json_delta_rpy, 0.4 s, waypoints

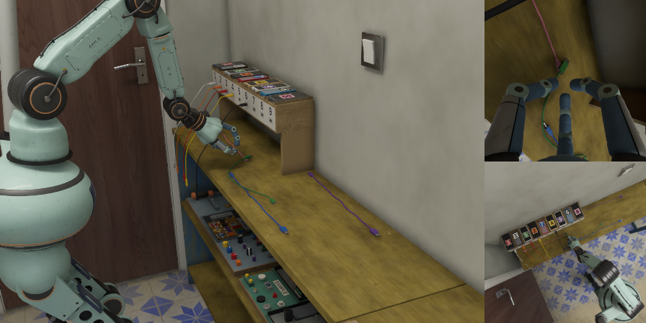R 558 103 822, 73 0 -69, 41 -80 44, 19, tips 0 -20 146, 14 8 145, -14 8 145. Base. Camera -121 -1478 1460, 38 85 -37, 90 -43 -5

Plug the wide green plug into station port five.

{"arm": {"position": {"x": -9.7, "y": -4.9, "z": -1.1}, "rotation": {"roll": 4.4, "pitch": -7.8, "yaw": 2.3}, "grip": 0.18, "thumb": {"thumb_x": 0.0, "thumb_y": -0.2, "thumb_z": 0.9}, "index": {"index_x": 3.8, "index_y": 2.1, "index_z": 1.8}, "middle": {"middle_x": -4.1, "middle_y": 2.0, "middle_z": 2.0}}, "base": {"forward": -0.2, "left": 0.2, "turn_left": 0.0}}
